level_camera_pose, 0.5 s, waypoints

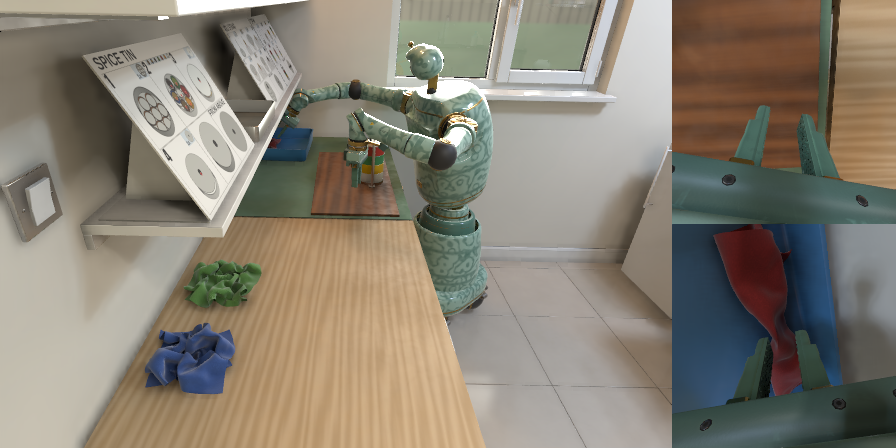R -280 597 2052, -58 82 1, -81 -58 6, 24. L 81 567 1376, 0 100 0, -31 0 -95, 29. Base. Camera 676, 1 47 88, 100 -2 0
R430649763442582501419442506024 L520642594500600500469500405029 B500500500

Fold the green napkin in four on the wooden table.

R450632742439579501421439499024
